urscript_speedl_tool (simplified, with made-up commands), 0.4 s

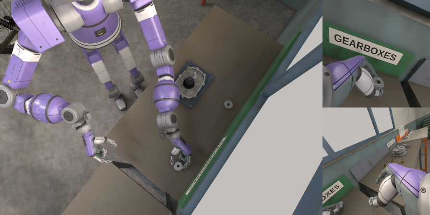R -209 920 65, 79 57 -22, -27 0 -96, 30, tips 15 16 124, 15 77 126, 7 44 74, -10 40 66. L 73 1037 18, -22 61 -76, -96 0 28, 20, tips 15 -22 124, 15 -70 126, 6 -44 65, -10 -41 58. Base. Camera 1081, -1 96 27, 100 1 0

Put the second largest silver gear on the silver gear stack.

right: speedl(in_tool([0.000, 0.000, 0.000, 0.00, 0.00, 0.00]), a=5)
right: rq_move(178)
right: set_thumb([0.000, 0.000, 0.000])
right: set_index([0.000, 0.000, 0.000])
right: set_middle([0.000, 0.000, 0.000])
right: set_ring([0.000, 0.000, 0.000])
left: speedl(in_tool([-0.013, 0.016, -0.210, 0.02, -0.01, -0.02]), a=5)
left: rq_move(241)
left: set_thumb([0.001, -0.014, -0.003])
left: set_index([0.000, 0.011, -0.003])
left: set_middle([0.000, -0.003, -0.004])
left: set_ring([0.000, -0.002, -0.002])
set_base([0.000, 0.000, 0.000])
